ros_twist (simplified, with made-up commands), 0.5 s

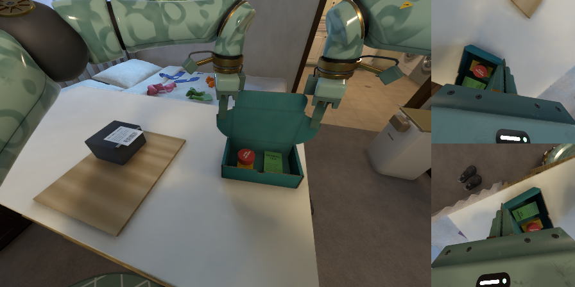R 632 -160 149, 1 -7 -100, -97 25 -3, 2. L 620 81 150, 2 7 -100, 95 30 4, 2. Base. Head 14 42. Camera 240 -2 390, 71 20 -67, 25 -97 -2

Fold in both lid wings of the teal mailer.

right_twist: {linear: {x: -0.031, y: 0.018, z: -0.002}, angular: {x: 0.04, y: -0.06, z: -1.07}}
right_gripper: {position: 0.000}
left_twist: {linear: {x: -0.029, y: -0.018, z: -0.002}, angular: {x: -0.06, y: -0.05, z: 1.09}}
left_gripper: {position: 0.000}
cmd_vel: {linear: {x: 0.000, y: 0.000}, angular: {z: 0.000}}
head: {pan: 0.00, tilt: 0.00}
